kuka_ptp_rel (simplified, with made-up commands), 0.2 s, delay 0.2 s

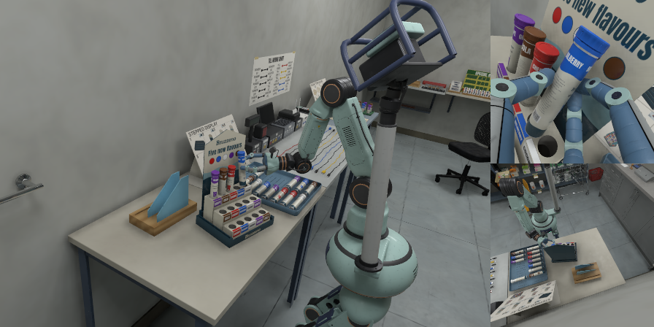R joints 16 20 141 126 80 -76, 478 59 236, 80 59 -9, 59 -81 -6, 18, tips 0 -30 148, 6 8 148, -8 8 147. Torso joints 278. Base. Camera -112 1261 853, 40 -82 -41, -87 -48 11

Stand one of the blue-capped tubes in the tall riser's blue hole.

PTP_REL {A1 -0.22, A2 0.30, A3 0.01, A4 0.42, A5 0.35, A6 -0.44}
GRIP(3.1)
